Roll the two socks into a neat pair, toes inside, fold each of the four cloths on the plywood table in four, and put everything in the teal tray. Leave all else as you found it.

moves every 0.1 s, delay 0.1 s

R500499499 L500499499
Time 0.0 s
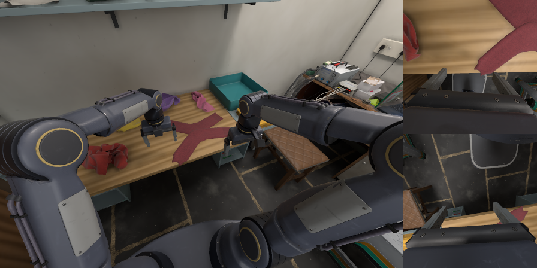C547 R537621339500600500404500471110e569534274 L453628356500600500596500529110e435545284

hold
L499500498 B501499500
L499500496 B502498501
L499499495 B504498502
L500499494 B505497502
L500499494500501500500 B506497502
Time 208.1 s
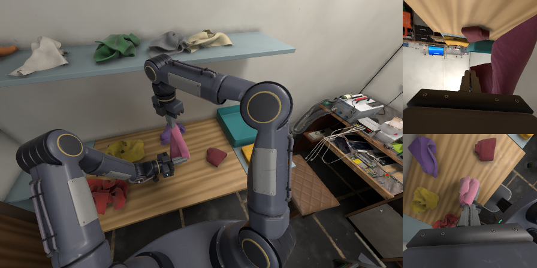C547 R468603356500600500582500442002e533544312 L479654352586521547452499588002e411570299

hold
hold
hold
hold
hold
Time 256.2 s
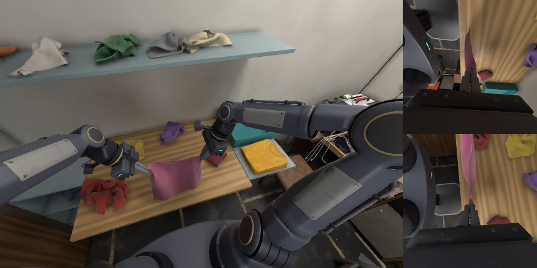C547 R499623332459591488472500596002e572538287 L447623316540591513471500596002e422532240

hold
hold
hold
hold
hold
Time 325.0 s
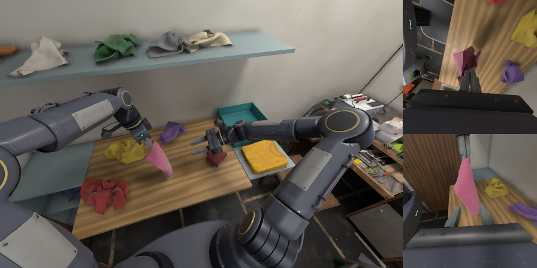C547 R486631347408538488488501599043e588563313 L445618342517599503439508579002e427537266

R488500486500508498500 L487500495494485506500
R489500486500507498500 L487500496494486506500
R488500486500507498500 L487500496494486506500
R487499486500507498500 L487500496493485506500
R488499486501507498500 L487500495494485506500
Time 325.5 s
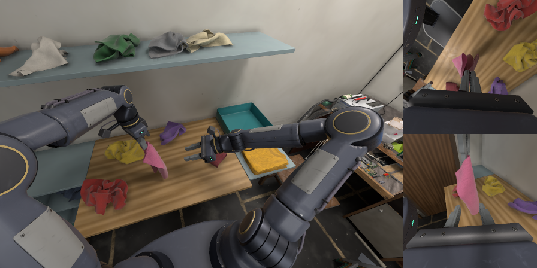C547 R479631341409542501502501600043e589560310 L438618341507600494419509559002e430537269

R488500486501507498500 L487500495494485506500
R488500486500507498500 L487500496494486506500
R487500486500508498500 L487500496493486506500
R488500487500508498500 L488500496493486506500
R488500486500507498500 L488500496494485506500
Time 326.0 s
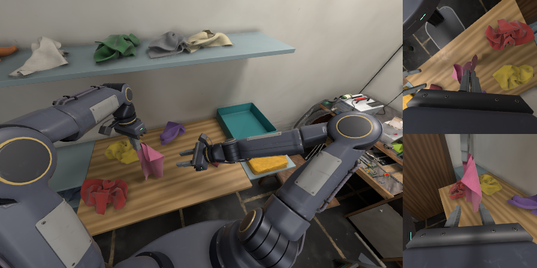C547 R474631334411545512514501599043e592565312 L432618339500599484407506537002e433538272

R488500486500507498500 L487500496494485506500
R489500487500507499500 L487500496494486505500
R493500492 L492500497496492503500
hold
L500499498500500501500
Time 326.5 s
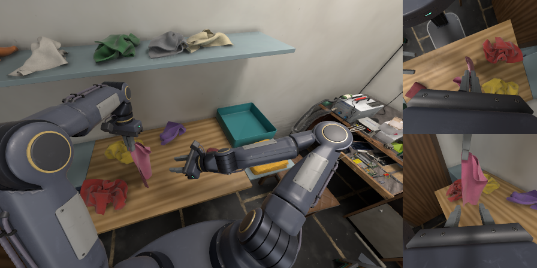C547 R469631329414547521524501597043e594583323 L427618338496597474401500516002e435541277

hold
hold
hold
hold
hold
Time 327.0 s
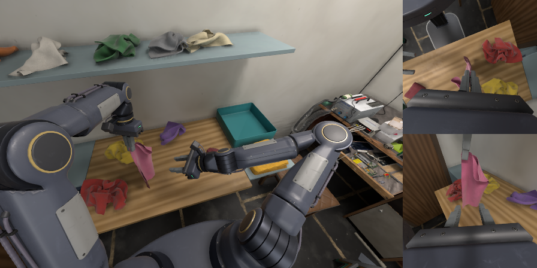C547 R469631329414547521524501597043e594583323 L427618338495597474401500516002e435541277

hold
hold
hold
hold
hold
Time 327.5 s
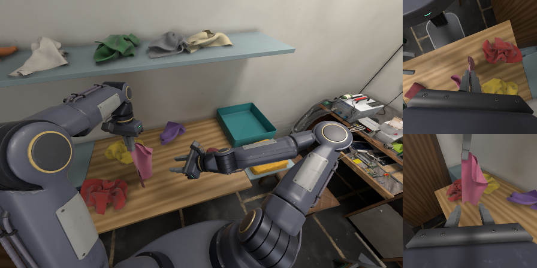C547 R469631329414547521524501597043e594583323 L427618338495597474401500516002e435541277

hold
hold
hold
hold
hold
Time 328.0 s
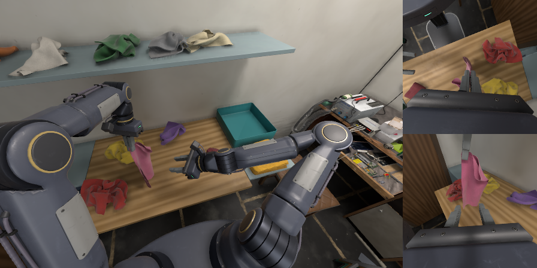C547 R469632329414547521524501597043e594583323 L427618338495597474401500516002e435541277

hold
hold
hold
hold
hold
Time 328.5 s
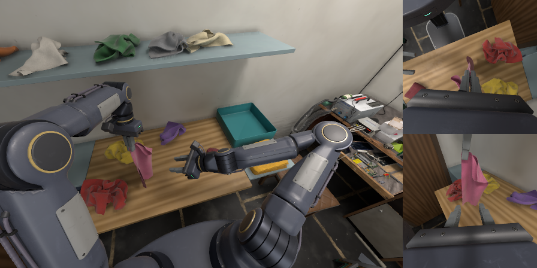C547 R469632329414547521524501597043e594583323 L427618338495597474401500516002e435541277

hold
hold
hold
hold
hold
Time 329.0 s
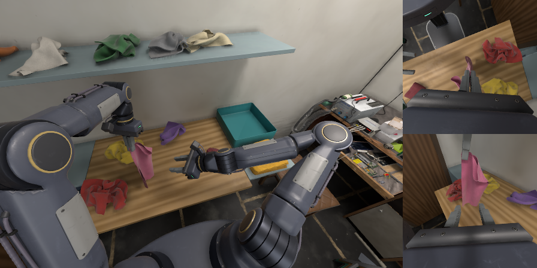C547 R469632329414547521524501597043e594583323 L427618338495597474401500516002e435541277

hold
hold
hold
R492499503507502499503
R484499508513503499500
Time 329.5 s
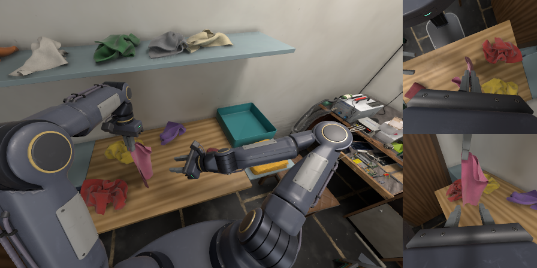C547 R468632330415546523525497597043e593585325 L427618338495597474401500516002e435541277

R479499510515503500500
R480499510515503500500 L499500499
R480498510516504499500
R480498510516504499500
R480499510515503500500
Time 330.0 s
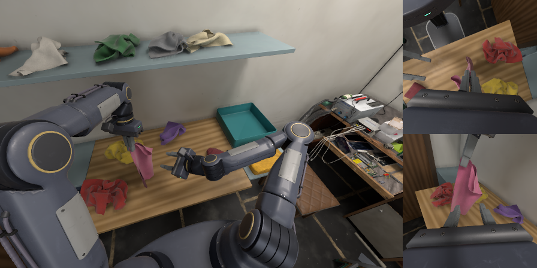C547 R457631336417538540530470590046e578597339 L427619338495597474401500516002e435541277

R480499510515503500500
R481499510515503500500
R482498509514503500503
R489499505509502500500
R496499501504501500500
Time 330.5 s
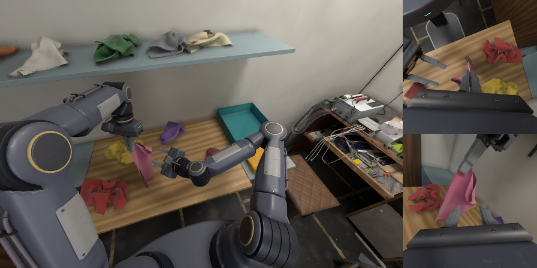C547 R448631341419526552534450579046e564604345 L427619338495597474401500516002e436541277

hold
hold
R501500498
hold
hold
hold
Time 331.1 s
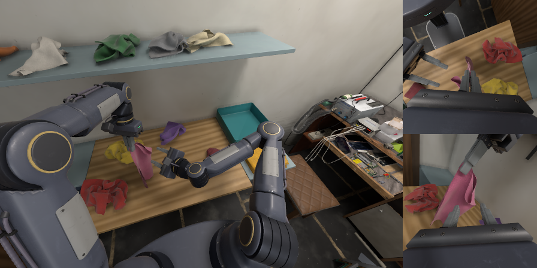C547 R448631341419526553535449579049e564604345 L427619338495597474401500516002e436541277

hold
R490501504500500500497
R481503509
R479504510
R483504507
R488502505
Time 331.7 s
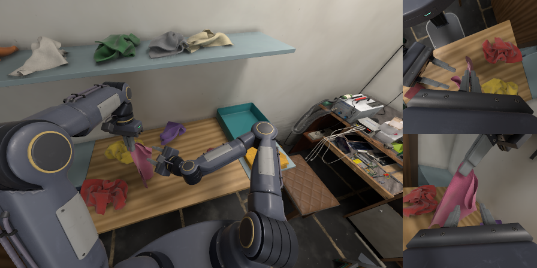C547 R441632344419526553535449579046e559605346 L427619338495597474401500516002e436541277

R493501503
R497500500
R499500499
R500499499500500500497
R500499499500500500460
R500499499500500500460
R500500499500500500460
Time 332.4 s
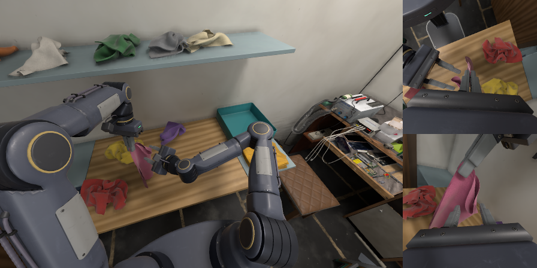C547 R438633345419526553535449579046e556606347 L427619337495597474401500516002e436541277

hold
R501499499500500500469
hold
R500499499
hold
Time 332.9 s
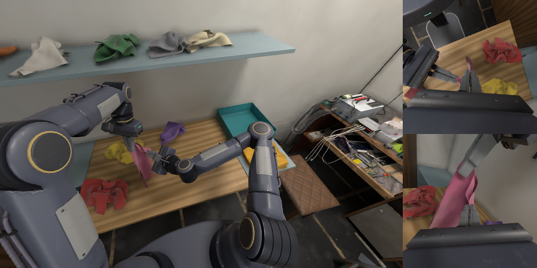C547 R438633345419526552535449579002e556606347 L427619338495597474401500516002e436541277

hold
hold
hold
hold
R501500499
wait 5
R508497497497498495500 L505500497503505497500
R515495495493495491500 L510500495505511494500
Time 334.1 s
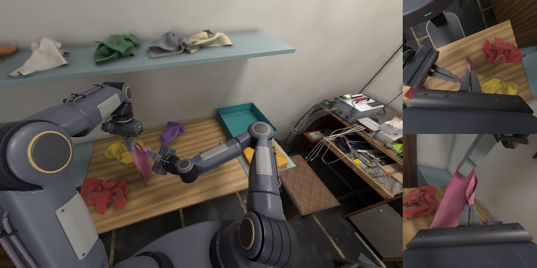C547 R438633345419526552535449579002e556606347 L427619338495597474401500516002e436541277

R519493494491493490500 L513499493506514493500
R519494494491494490500 L513500494506515493500
R519494494491494489500 L512501495506514493500
R519494494491493489500e516445470 L511501495506514492500
R519495493491493489500e510442464 L512500494506514492500
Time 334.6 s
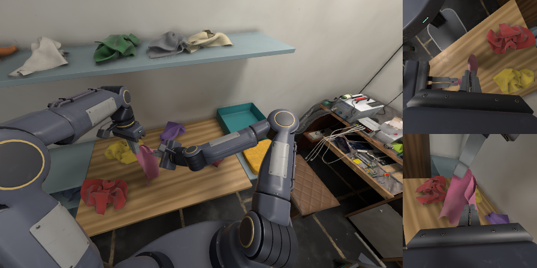C547 R448631343421547539518457588002e567582338 L433619335502599485408508539002e432537269

R518495494491493489500e500436456 L512500494506514493500
R516494495492495491500e496449460 L510500495506512494500
R513493497494497494500e502474476 L509500496505510495500
R512496496494496494500e510501495 L508500496504509495500
R514496496492495492500 L510501496504511494500
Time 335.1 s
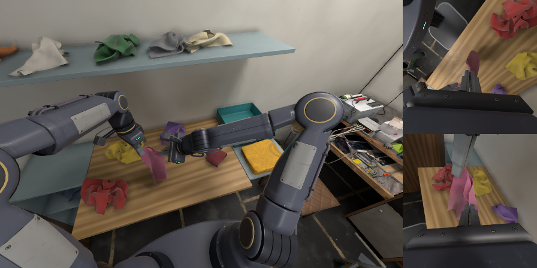C547 R457628342427564524502467595002e570557321 L439620334511599493421513560002e428535264

R517495494491494490500 L511501495505513493500
R518495492491493490500 L512500495506514493500
R519495492491493489500e511522511 L512500494507514493500
R518495493491493489500 L512500494506514493500
R518494494491493489500 L512500494506514493500
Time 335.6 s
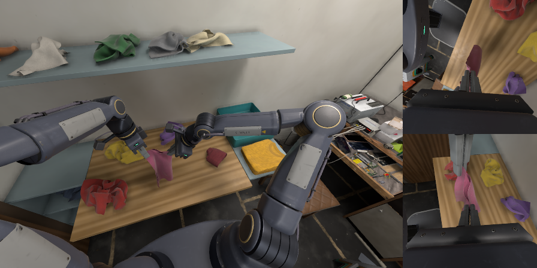C547 R466625339439579504486485598002e578568325 L445620331523597500441514580002e424535258

R518494494491494490500 L512501495506514493500
R519494494491494489500 L512501495506514493500
R519495494491493489500 L512501494506514493500
R517495494491493490500 L511500494506513493500
R512496496494496493500 L507499496504509495500
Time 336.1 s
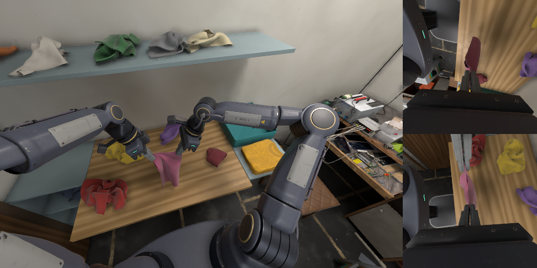C547 R476622336456588483473505596002e577570328 L452621329535594503466510593002e421535256

L502499498
hold
L500499499500500500500
L499499499
hold
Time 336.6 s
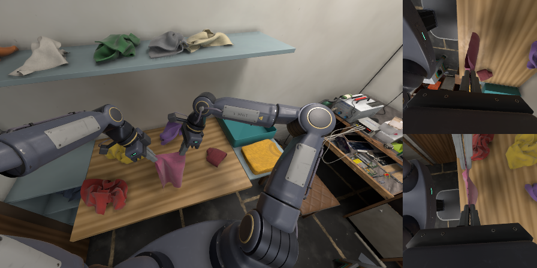C547 R478621336460589479471509595002e577570328 L453621329538592503471509595002e421535255

hold
hold
hold
hold
hold
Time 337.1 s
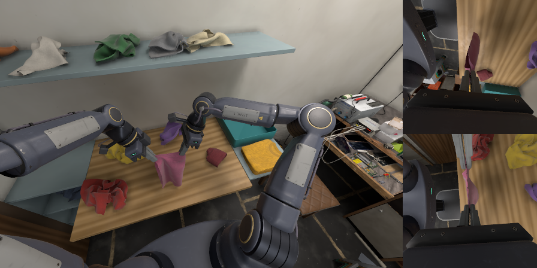C547 R478621336460589480471509595002e577570328 L453621328538592503471509595002e421535255

hold
hold
hold
R506500480498500500500 L506500480498500501500
R511500462496500500500 L511500463495501502500
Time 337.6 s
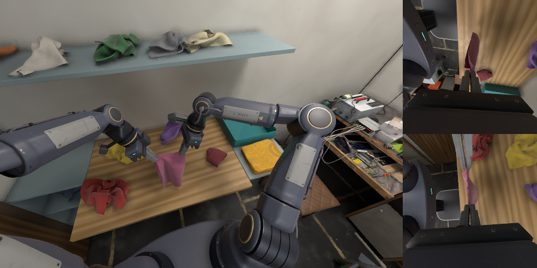C547 R479622333460589479471510595002e578570326 L454621326538593502471510595002e421534253

R513500455495500500500 L513500456494501502500
R511502460494500499500 L511502460494501502500
R509503465494500499500 L509503465493501503500
R509504468494500500500 L509504468493501503500
R508504471494500500500 L508504471494501502500
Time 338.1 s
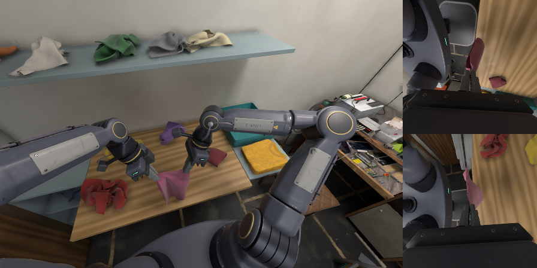C547 R484623315461587471472518594002e584567321 L459622308534594491472519594002e421533245

R507506475494500499500e507510503 L507506475494500502500
R506510478495500499500e506517509 L506510478495500501500
R505516481496500499500e505516508 L506515481496500500500
R504521484497499499500 L504521485496501499500
R503524488497499499500 L503525488496500499500
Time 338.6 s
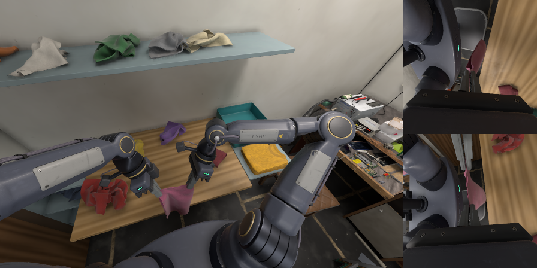C547 R488629303462585464472527592002e587573322 L463628296532593483472527592002e421532243

R502526494 L501526494498500499500
R501527498 L500526498
R500527499 L500527499
R499527500 L500527499
R500527500 L499527500
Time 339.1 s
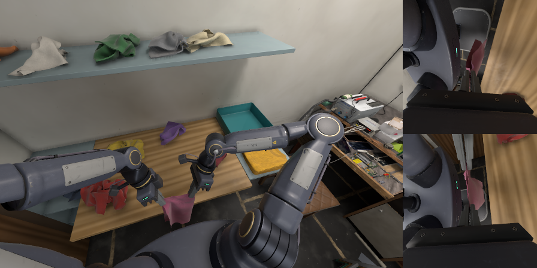C547 R488643301463584461472530591002e587578326 L464642294533592480473530591002e422534253

R500526501 L499526501
R499523504 L498524504
R497521508501501500500 L497522508501500500500e498509525
R495520515 L496520515
R494519520502500501500 L494519520502500501500
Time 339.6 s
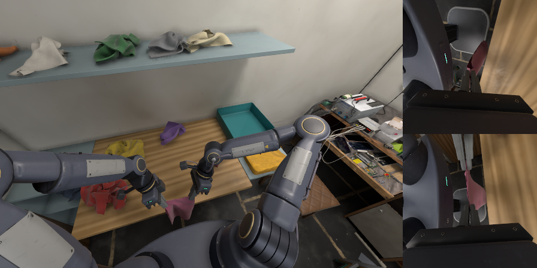C547 R487656304462585462472529592002e584584331 L463656297533592481472529592002e423538266

R493519525e492513510 L492518525
R492518528e490510510 L492518527
R491517529501500500500e489511510 L491517528502500500500
R491516528502500500500e492513509 L491516528
R492515528503500500500e491516509 L491515529502500501500
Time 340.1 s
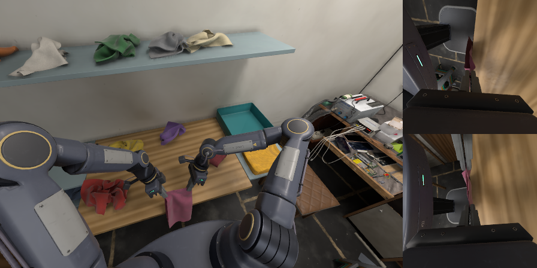C547 R483666318462585463472527592002e580591336 L458666311532593483473527592002e423545280

R491514530503500501500e492514508 L491515530503500501500
R491514531503500501500e490514508 L491514531504500501500
R490514533503501501500e489515508 L490513532
R490513534503501501500e489515508 L490513534503499501500
R489512535504500501500e488516508 L489513535504499501500
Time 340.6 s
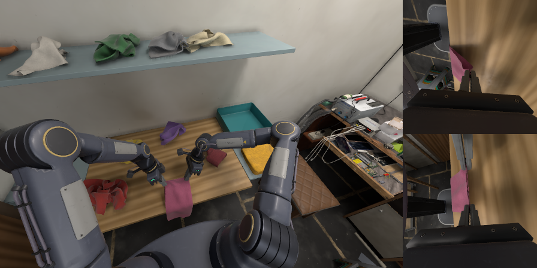C547 R477675337460586468472522593002e574600341 L453674330531594487472522593002e423556293

R490511534504500500500 L490511535504500501500
R490510534503500500500 L490510534503500501500
R490509534503500501500 L490509533503500501500
R490508532503500501500 L490508532503500501500
R491506531504500501500 L491507531503500501500
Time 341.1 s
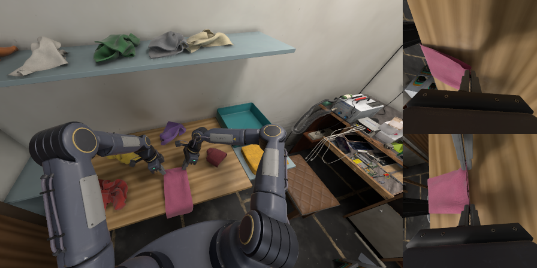C547 R472680354459587472471517594002e568607344 L448680346529595492471517594002e423563299

R491506531504500501500 L491506531504500500500
R490506532503500501500 L491506532504500500500
R490506532503500501500 L490505532503500501500
R490504531504501501500 L491505531503500501500
R492503528 L492503528503500501500
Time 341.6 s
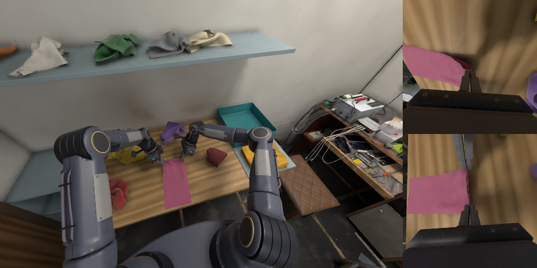C547 R467684372458588477471511595002e557613347 L442684365528596497472511595002e423576307

R495501517502500500500 L495501517
R498500506 L498500506
hold
L500499499501500500500
hold
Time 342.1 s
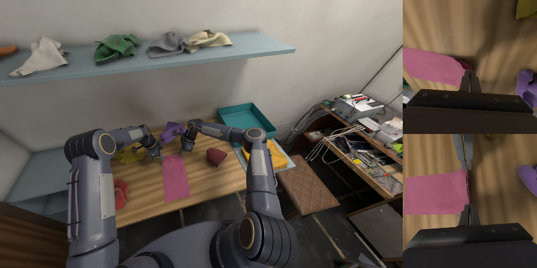C547 R465685377458588479471509595002e554614348 L441684370527596499471509595002e424579309

hold
hold
R499490494503500501500 L500491493503500501500
R499482488506500501500 L499482487506500502500
R500479484508500501500 L500478484507500502500
R501481482507500501500 L501481483507500502500
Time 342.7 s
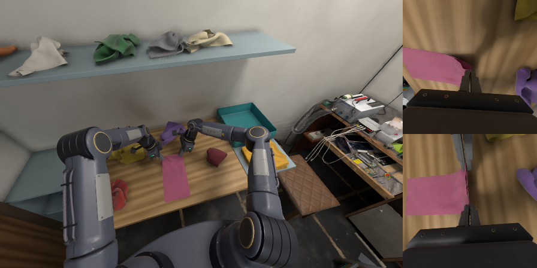C547 R465680374457589484471504596002e558608346 L440679367526597504471503596002e423570303

R502484482507500502500 L502484482507500502500
R503485481507500502500 L502485481507500502500
R504487479507500502500 L504487479507500502500
R505489477507500502500 L505489477507500502500
R506491475507500502500 L506490475507500502500
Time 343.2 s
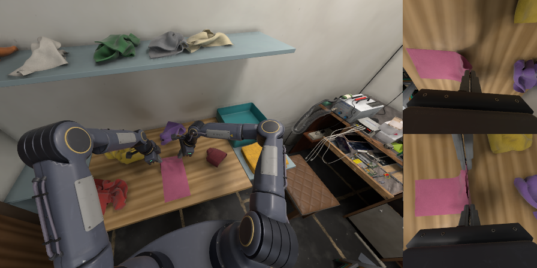C547 R466673366454589494471491595002e565600344 L442672358522596516471491595002e423559295

R507491473508500502500 L508491473507500502500
R508493472508500502500 L508494472507500502500
R508496473507500502500 L508496473507500502500
R508501472507500502500 L508500472508500502500
R508505472508500502500e502484493 L508504472508500502500
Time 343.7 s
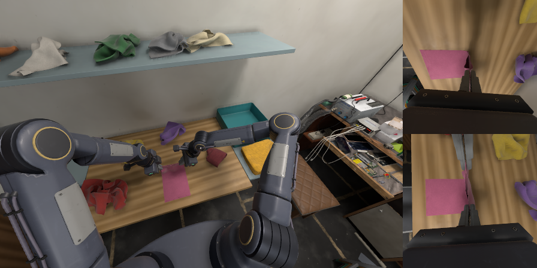C547 R471669351450587508472476593002e571585338 L446669344518594530472476593002e425547284

R508510470508499502500e502493497 L508510470507500502500
R509513471507499502500e505509501 L508513471507500502500
R508516473507500502500e510526506 L508516473508500503500
R507518475508500502500 L508518475508500503500e516510517
R506517478507500502500 L506518478507500502500e514514521
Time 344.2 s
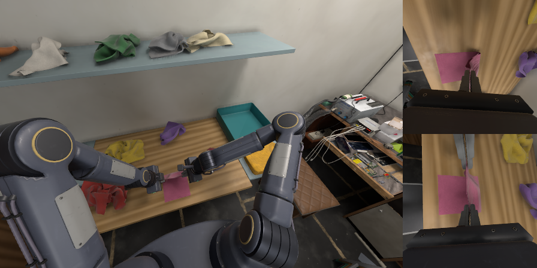C547 R475676336447583519473463589002e574593339 L451675329514589543473462589002e431548287

R505518480506500502500 L505519480506500501500
R504520482506500502500 L504521483505500501500
R504522483506500502500 L504523485505500502500
R504523484506500502500 L504525486505500502500
R504521487505500501500 L504523488505500501500
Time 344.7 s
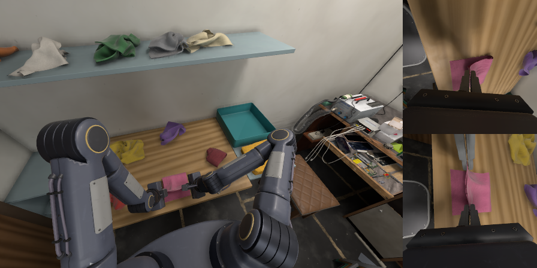C547 R478686328444579527474453584002e578612341 L453686321512585551475453585002e435558299

R502514492 L502515493504500500500
R500505497501500500500
hold
hold
R500500499
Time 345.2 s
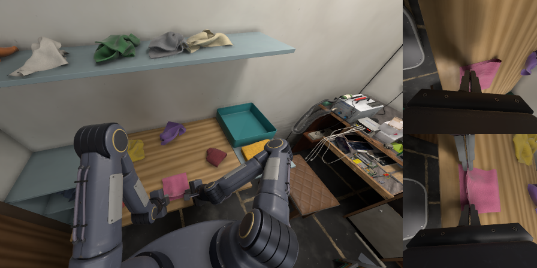C547 R479692324443577530475449582002e578623340 L454692318511583555475449582002e437569307

hold
hold
L499500500
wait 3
R499499501501500500510 L500499500500500500506
R499498502 L500498502500500500509
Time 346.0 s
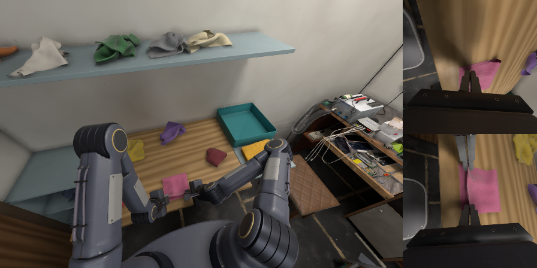C547 R479692324443576530475449582002e578623340 L454692318511583555475449582002e437569307

R499498502500500500500 L499498502
R500498500 L499498500
R501496499 L499496498
R503495497 L500494496e505494496
R506493496 L500493493e505493496
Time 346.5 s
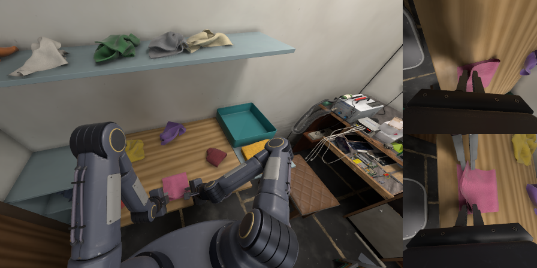C547 R479691325443576530475449582012e578621340 L454691319511583555475449582011e436568306

R507492495 L499492492e501493495
R506490495 L498490493e498490493
R505489496500500499504 L497488494499500500505e495486489
R503488499496501496500 L494486496496503500500
R501486502492502492509 L490483498492507501509
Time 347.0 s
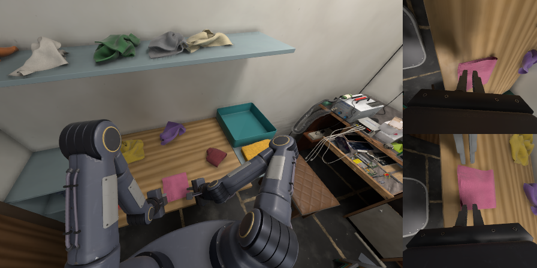C547 R482686323444577530475450583012e581616339 L453686316511584554476450583011e437562302

R499482506490503490500 L483478499490509501500
R499480508490503490513e480442499 L478474498490509500505
R498479509490502490500e482446494 L474473498490508500500
R498480510490502490505 L474473498489508500504
R498481512490503490500 L473474499489509501500
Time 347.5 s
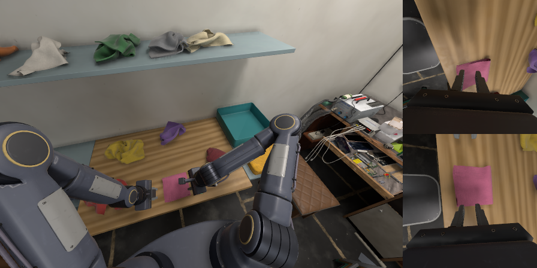C547 R482675328462591516471472591030e570584338 L441672315518592534491467594030e417544274

R498485512490503490500 L472477499490509501500
R496488512491502490500 L474479501492511502500
R494492511493501491500 L477482502495513502504
R492493512494500491500 L478483504497513502500
R489494513495500491503 L477484505497513503500
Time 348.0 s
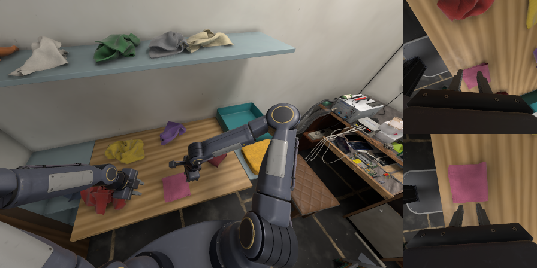C547 R480670335477597504471489595030e564578338 L429662316520596520509478597034e405543260

R486494514495501491500 L476485507497514503500
R484495514495501491505 L476485509498514503504
R481495515495500491500 L475486511498513503500
R479496516495500491506 L475487512498513503500
R478497517495500492500 L475489513497513503500
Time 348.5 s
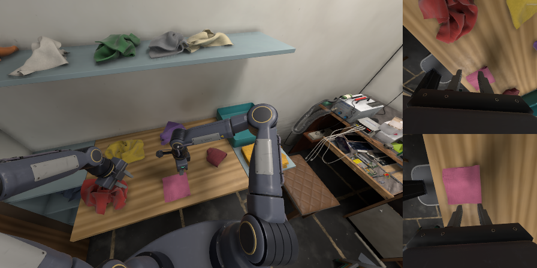C547 R470667344496600494470505595036e546583343 L414654322518598509536484592038e401545257

R478498516496500492500 L477490513498513503500
R487499509498500495500 L486494507499508502500
R495499503 L495497502500503501503
hold
hold
